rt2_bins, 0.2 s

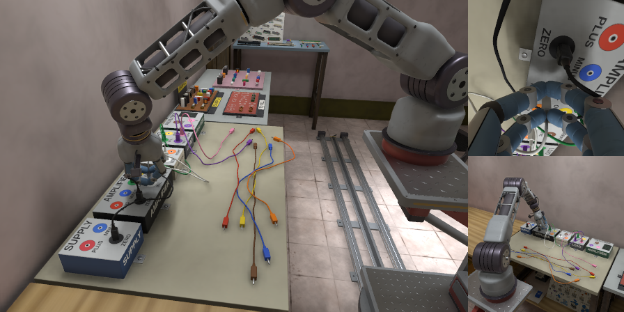R 936 166 95, 9 -37 -92, 97 26 -1, 0, tips 18 -4 145, 18 5 145, -18 8 146, -18 -8 146. Base. Camera 659 776 514, 9 -86 -49, -99 -11 2

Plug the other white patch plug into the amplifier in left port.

0 128 128 125 128 128 128 255 128 128 128 128 128 128 128 128 128 128 128 128 128 128 128
